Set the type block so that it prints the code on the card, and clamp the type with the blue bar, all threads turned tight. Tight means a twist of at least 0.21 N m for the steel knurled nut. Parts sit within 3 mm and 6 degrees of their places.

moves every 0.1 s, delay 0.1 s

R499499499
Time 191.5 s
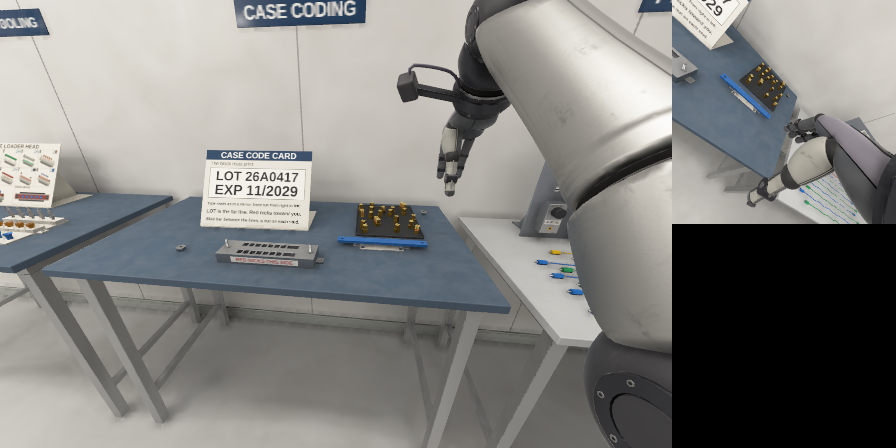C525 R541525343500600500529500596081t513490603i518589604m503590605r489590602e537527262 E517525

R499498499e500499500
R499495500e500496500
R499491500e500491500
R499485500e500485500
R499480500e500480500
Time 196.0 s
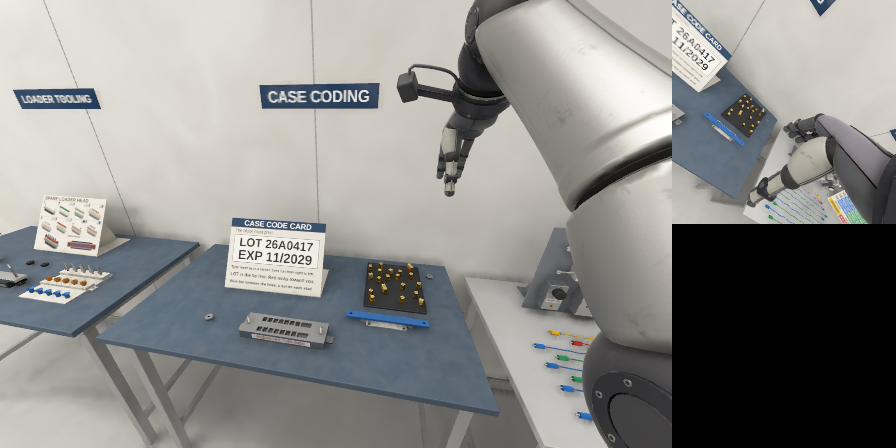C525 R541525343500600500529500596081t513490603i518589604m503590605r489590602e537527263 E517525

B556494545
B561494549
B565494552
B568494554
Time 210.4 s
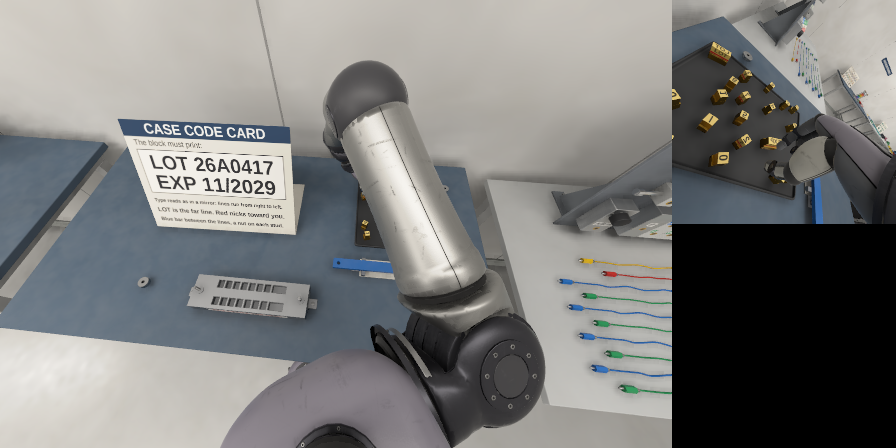C560 R526641360500600499585500448011t512523605i513555606m505537562r492534555e509546315 E475559

R515519513501512499500e514529514
R507515506501506499500
R502510502
R500505500
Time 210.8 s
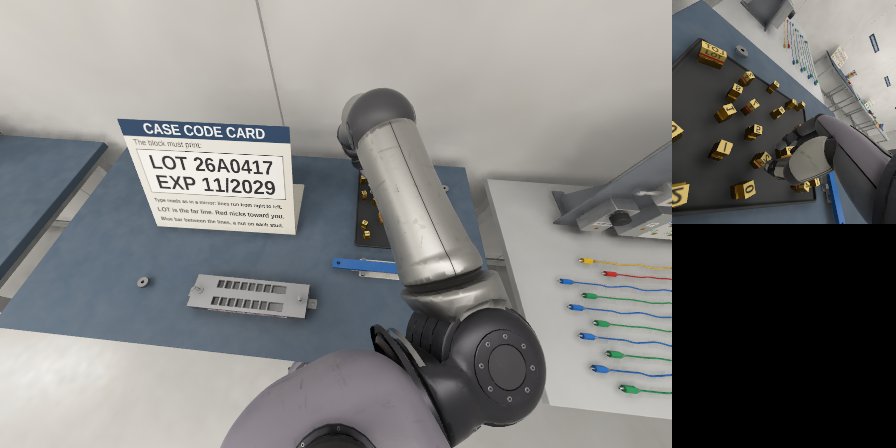C560 R529646363500600500581499441011t512523605i513555606m505537562r492534555e512554319 E475559

hold
hold
hold
R499503498500501501500
R499508497
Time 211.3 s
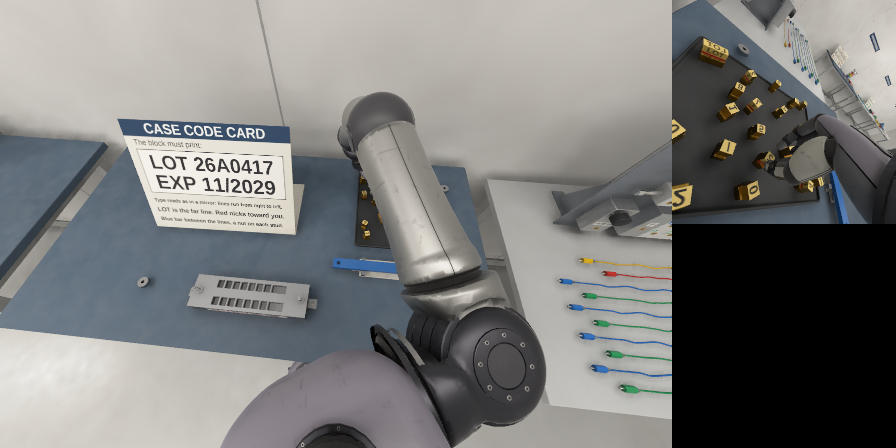C560 R529647363500600500581500441011t512523605i513555606m505537562r492534555e512555319 E475559

R500510497
R500510498
R499508498
R499506499t500505500i500495500
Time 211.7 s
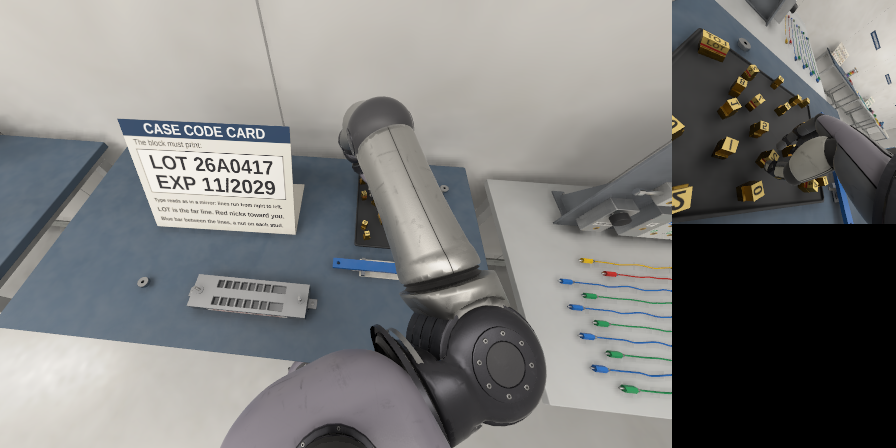C560 R529650362499600500580500440011t512523605i513555606m505537562r492534555e513557320 E475559

R499504498i500494500
R499502499t500505500i501494500
R499501499t500505500i501494500
Rt500501500
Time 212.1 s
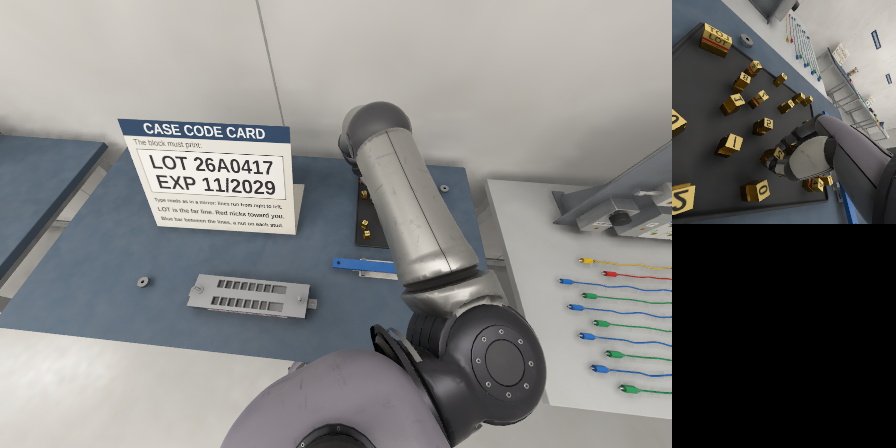C560 R529652362499600500580500440004t513527605i513550606m505537562r492534555e512558320 E475559

Rt501505498i501494498m500500499
R500498499t501507498i501493497m500500497r500500497
R500492499t501509497i501492497
R499483498501499500500i501492498m500500497
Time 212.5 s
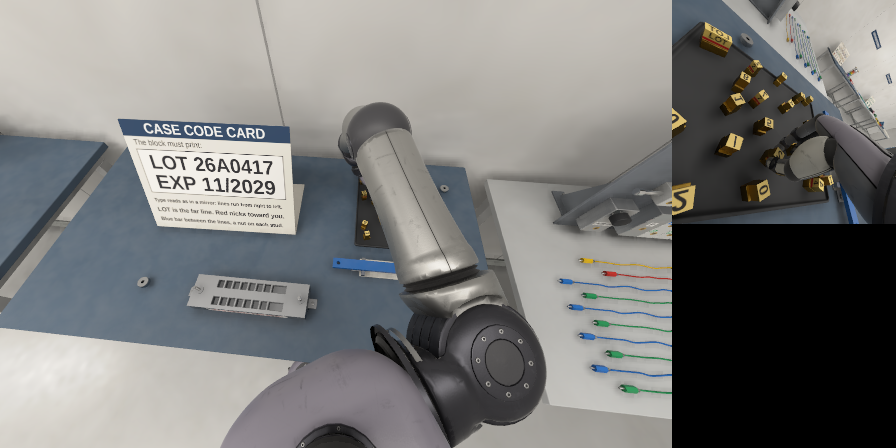C560 R529651362499600500580500440003t513528604i513549606m505537560r492534553e512558320 E475559

R494475494501496500500m500500497r500500498
R488471488500491500500t500508498r500500498
R477473478500482500500
R467478469500474499500i501491497m500500497r500501498
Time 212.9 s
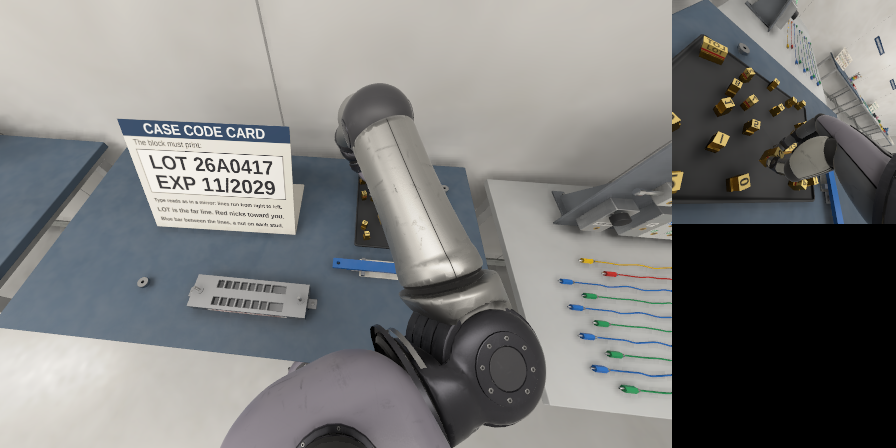C560 R525643359499600500586501449003t512528604i513549606m505537557r492534551e509547316 E475559

R459484461500467499500e466461466
R455487457500464499500
R454490456500463500500
R454492455499463500500e475473461
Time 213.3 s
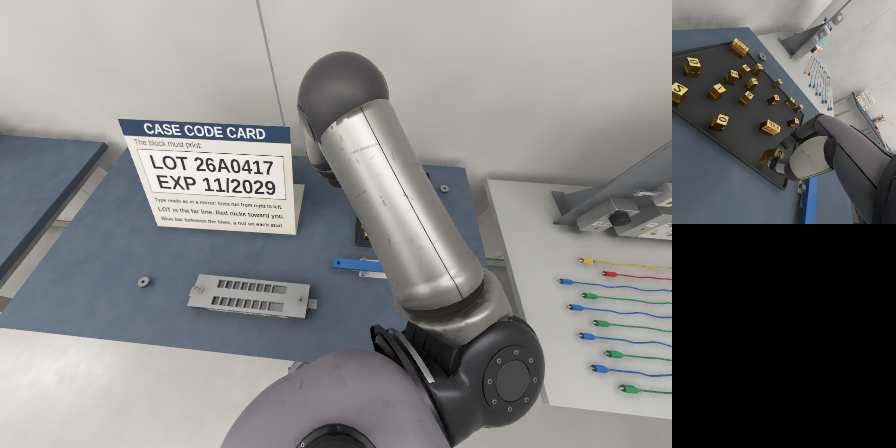C560 R510638345500600501599501489003t512528605i513549606m505537555r492535549e496535302 E475559

R454493455499463500500e486476467
R454494455499462500500e494478473
R454495456500462500500e496482477
R454496456500462500500e497486481
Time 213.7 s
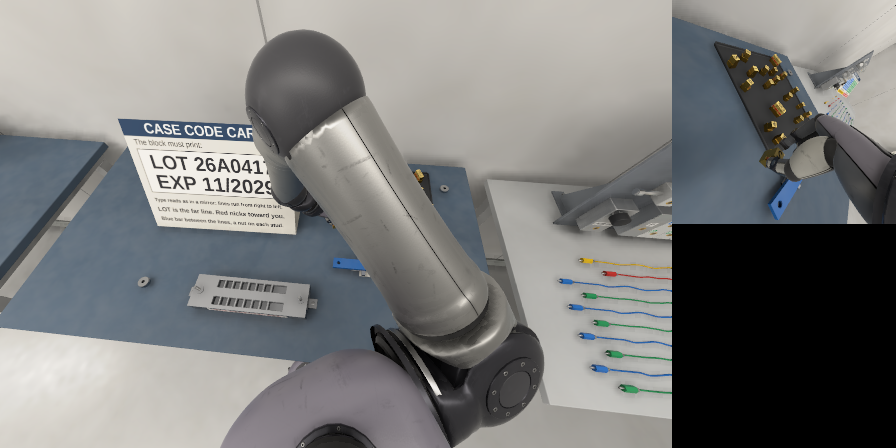C560 R494636329500600500594500535003t512528605i513549606m505537555r492535549e492527292 E475559

R453497456500463500500e498490486
R453498456499462500500e499494492
R453499456499462501500e500498498
R454499456499462501500e500503504
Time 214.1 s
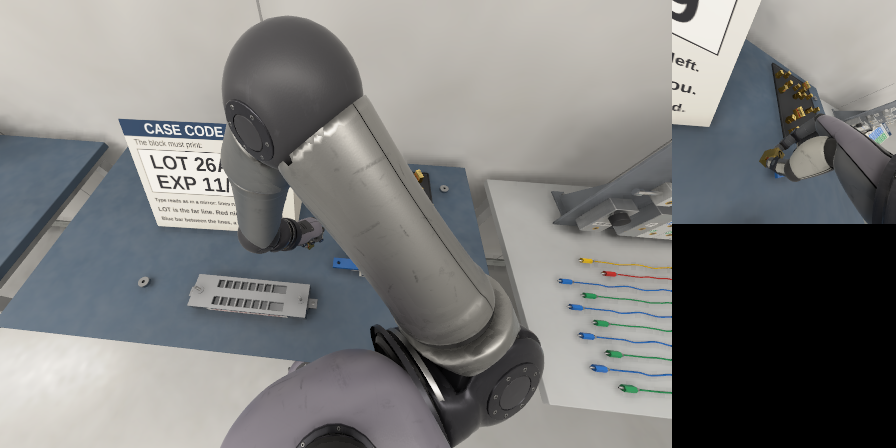C560 R475636312501600499563500578003t512528605i513549606m505537555r492535549e491524288 E475559

R455500457500464501500e499509510
R457501460500466501500e498515515
R462502465500470501500t502508498r500500499e497519517
R467503470500474500500e496520517
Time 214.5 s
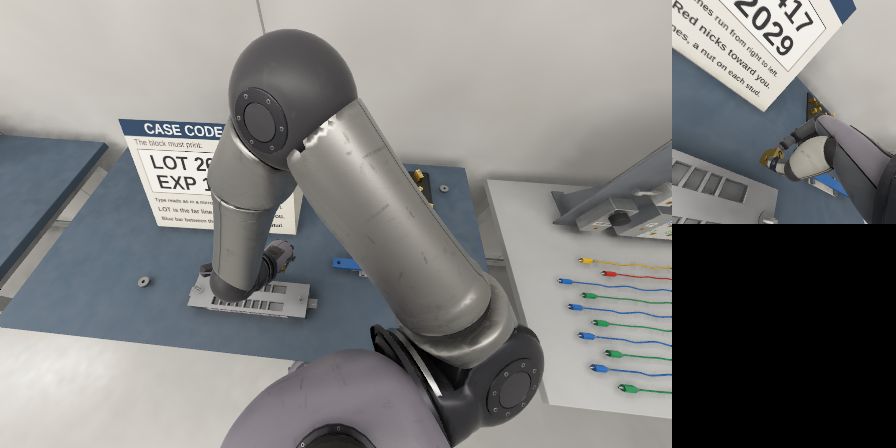C560 R462636300500600500531500595003t512528605i513549606m505537555r492535549e490529292 E475559

R475505477500480500500e496520515
R482507483500486501500e496520514
R490508490500492501500e498517512
R496507496e499514511
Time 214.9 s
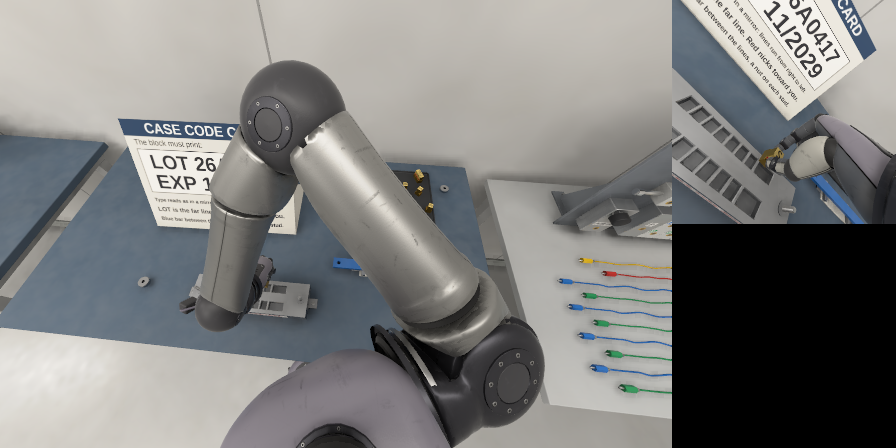C560 R455638293500600500511500599003t513527605i513548606m505537555r492535548e489536297 E475559

R499506499e501512510
R500505500e501510509
hold
R500501499
